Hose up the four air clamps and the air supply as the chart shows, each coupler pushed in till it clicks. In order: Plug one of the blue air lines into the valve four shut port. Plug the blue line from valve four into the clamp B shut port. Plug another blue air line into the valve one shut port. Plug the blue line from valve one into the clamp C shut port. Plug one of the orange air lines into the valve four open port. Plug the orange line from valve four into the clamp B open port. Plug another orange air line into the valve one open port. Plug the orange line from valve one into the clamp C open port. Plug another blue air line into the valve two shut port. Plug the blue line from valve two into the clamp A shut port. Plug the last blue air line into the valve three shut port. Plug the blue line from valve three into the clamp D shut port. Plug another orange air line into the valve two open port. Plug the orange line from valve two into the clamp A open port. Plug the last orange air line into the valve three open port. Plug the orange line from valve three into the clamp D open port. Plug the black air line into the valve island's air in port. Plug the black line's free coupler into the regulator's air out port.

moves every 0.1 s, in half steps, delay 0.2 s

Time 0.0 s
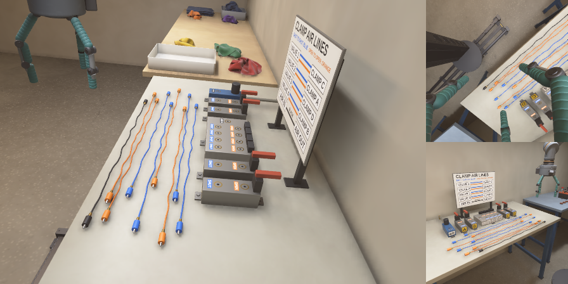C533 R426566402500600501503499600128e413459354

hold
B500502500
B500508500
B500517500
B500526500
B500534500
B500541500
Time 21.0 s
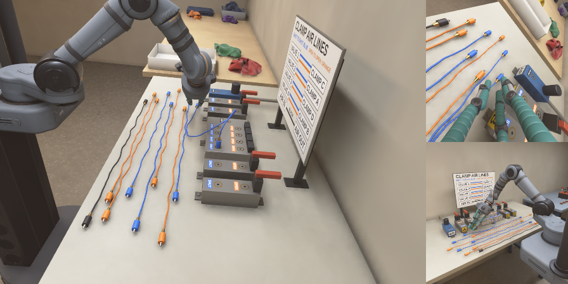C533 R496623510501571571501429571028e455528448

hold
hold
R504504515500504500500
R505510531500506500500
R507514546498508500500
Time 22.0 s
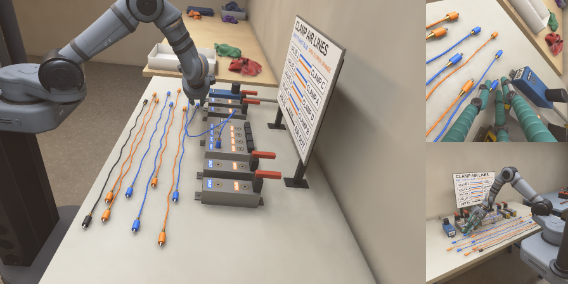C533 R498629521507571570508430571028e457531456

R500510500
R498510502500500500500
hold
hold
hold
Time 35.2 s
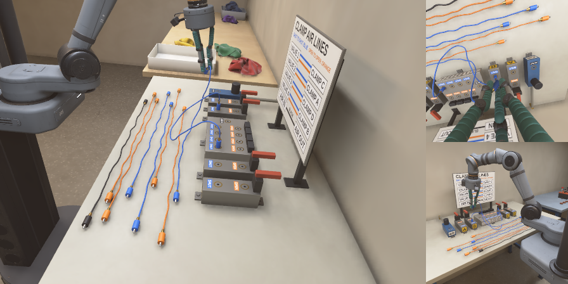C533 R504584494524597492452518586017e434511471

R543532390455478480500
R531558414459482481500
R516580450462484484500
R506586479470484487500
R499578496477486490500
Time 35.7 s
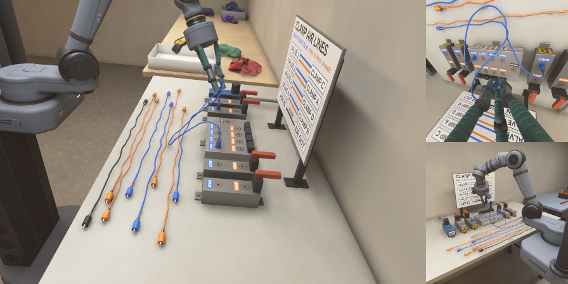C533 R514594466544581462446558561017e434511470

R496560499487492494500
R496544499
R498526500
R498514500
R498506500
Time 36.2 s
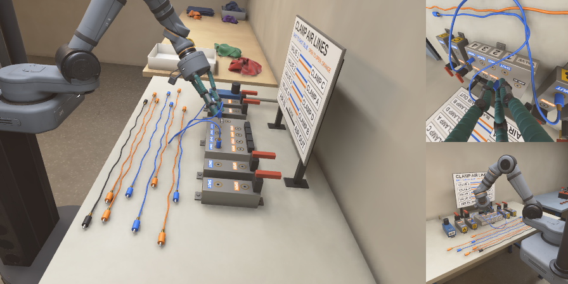C533 R514611464553571454447570547017e441516476

R500504500498500500500
hold
hold
hold
hold
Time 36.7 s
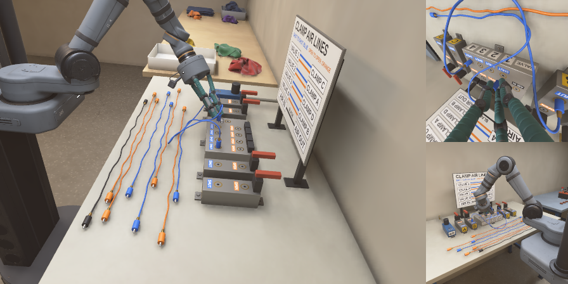C533 R514612464553571453447571547017e441517477

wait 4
R500506500500500502500
R500512502
R502516502498500502500
R502514502
R500512500500500502500
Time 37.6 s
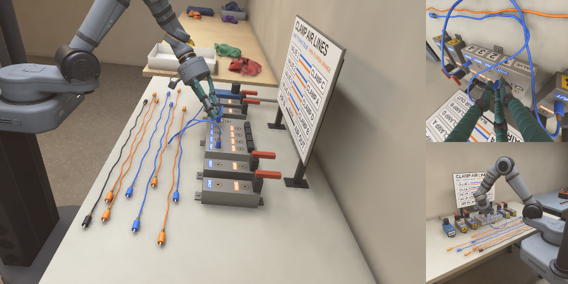C533 R514614465552571453446570546017e443518478

R500510500
R500508498
R500508500
hold
hold
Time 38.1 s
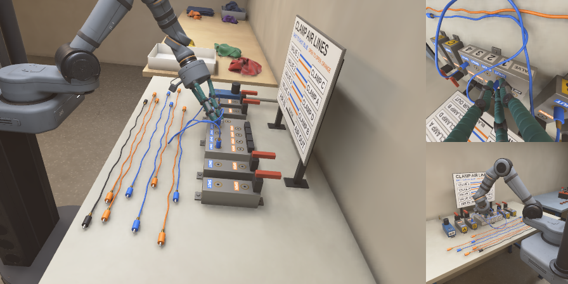C533 R514617465552571452446570546017e444519479

hold
R498504500508500512500
R498502500517500521500
R498502500520500524500
R496504499519502521500
R496506499519502521500
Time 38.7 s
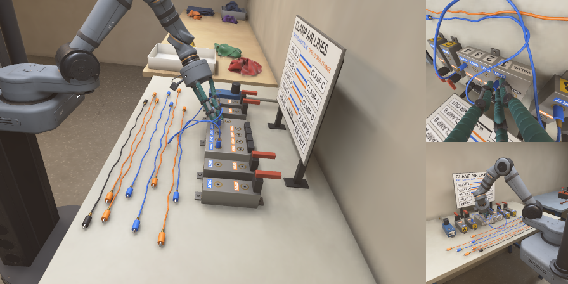C533 R514617465544579458439561551017e444517474

R498510500519500521500
R498514498512500514500
R498520500505500507500
R496522499
R496522499
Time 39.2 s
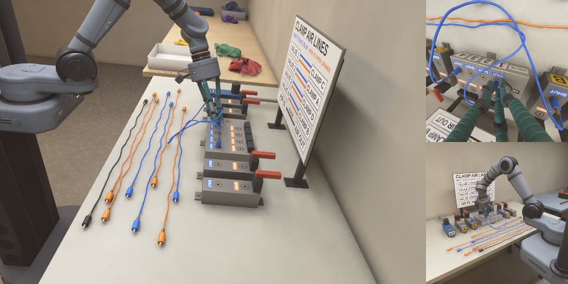C533 R514617464532590470432544559017e446517469

hold
hold
R498506500501502504505
R498498500
R498496500
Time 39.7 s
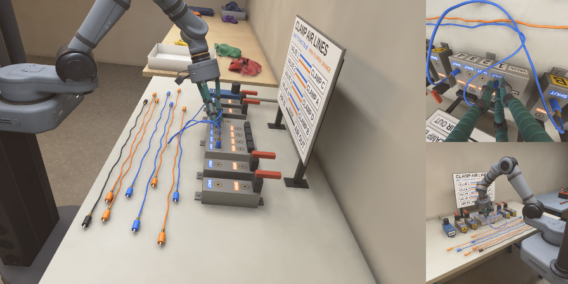C533 R514618465532590470432544558017e446517469

hold
hold
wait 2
R498498500498500500510
hold
hold
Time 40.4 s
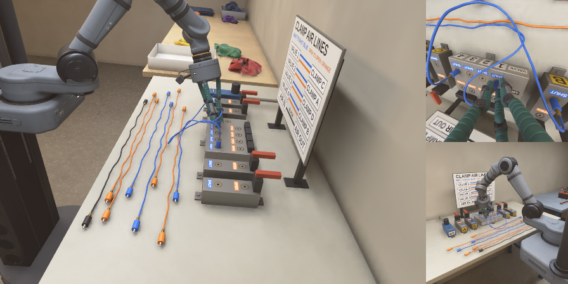C533 R514618465531591471431542559018e446517469

R500498500
R500496500
R500490500
R495470503500500502500
R493448507499502504500
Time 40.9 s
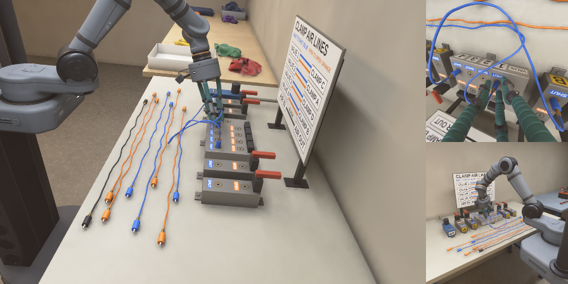C533 R514617464531590470432543559028e445517469

R489426506495510507500
R486412498492518513500
R480418462489524516500
R477436419487526520500
R477462385486528522500
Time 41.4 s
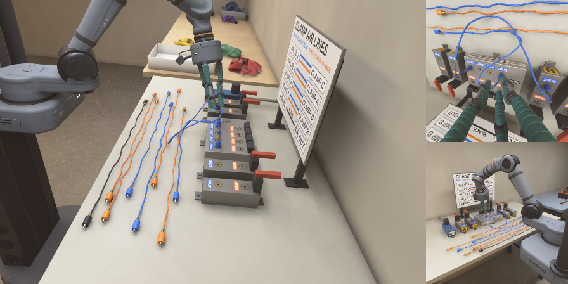C533 R511599465522591465434540563028e443515469

R481486373486528522500
R483504371486528522500
R483512371487528520500
R483518371487526520500
R482526375487526520500
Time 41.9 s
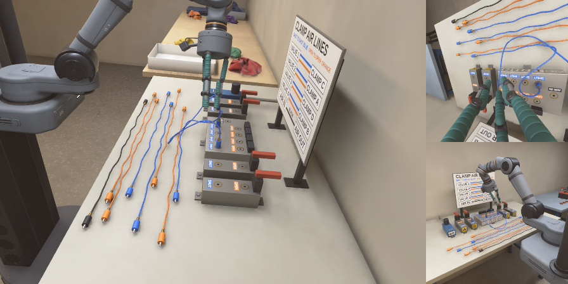C533 R504592434493588454444535575028e453521458

R483540382487526520500
R485554392487526520500
R488572413487524518500
R488586435489522516500
R490582450489518514500
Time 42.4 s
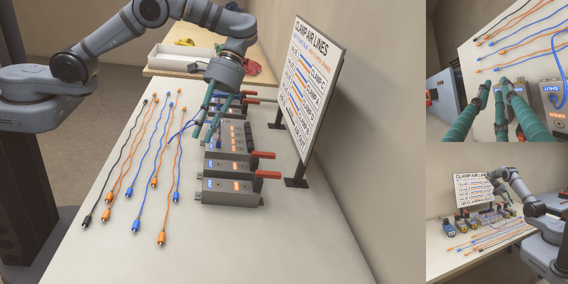C533 R499603402464579450458534584028e469540443

R493566458492514511500
R493546466495508507500
R494530473
R498516486498500500500
R501506494
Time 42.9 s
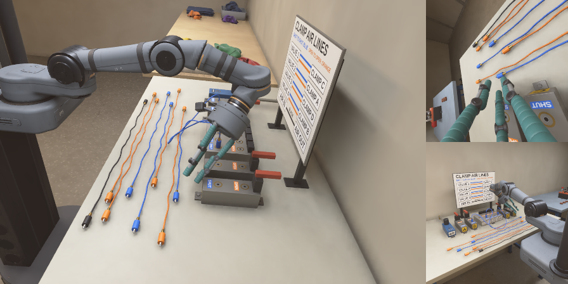C533 R496622390449571452466535587028e477561436

hold
hold
hold
R497498504500492500500
R492498509500482500500
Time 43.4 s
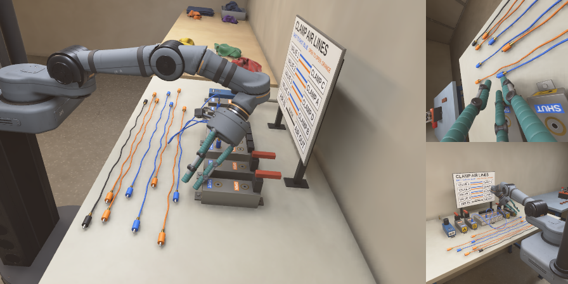C533 R496623389449571451466536587028e477561435

R487496516502474500500
R485494520502466500500
R483494519502458498500
R480494523502454498500
R476494524502452500500
